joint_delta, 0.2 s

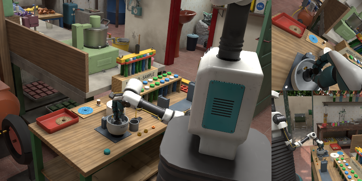R joints 4 15 106 -12 -81 44, 441 -373 125, 1 -1 -100, 74 -68 2, 12, tips 15 33 124, 24 62 126, 6 59 125, -10 42 56, -22 42 51. Torso joints 447. Base. Camera 45 845 881, 22 -87 -43, -96 -27 6

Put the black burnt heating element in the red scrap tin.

R512510526514465489488t504531486i497482493m499486493r500500500l500500500 B500500500
